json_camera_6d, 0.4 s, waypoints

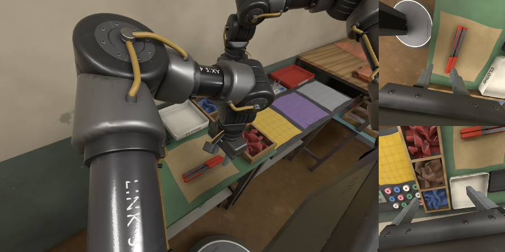R 146 -160 672, -4 68 74, -80 42 -43, 110. L 102 100 557, -4 67 74, -53 -64 55, 41. Base. Camera 615, 5 -67 -74
{"right": {"position": [0.146, -0.160, 0.672], "rotation": [0.603, 0.605, -0.520, -0.797, 0.420, -0.434], "gripper": 0.110}, "left": {"position": [0.102, 0.100, 0.557], "rotation": [-0.847, 0.369, -0.382, -0.530, -0.642, 0.554], "gripper": 0.041}, "base": [0.000, 0.000, 0.000]}

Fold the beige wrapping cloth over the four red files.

{"right": {"position": [0.149, -0.149, 0.668], "rotation": [0.647, 0.581, -0.494, -0.761, 0.454, -0.463], "gripper": 0.097}, "left": {"position": [0.099, 0.105, 0.555], "rotation": [-0.847, 0.369, -0.382, -0.530, -0.643, 0.553], "gripper": 0.035}, "base": [0.000, 0.000, 0.000]}
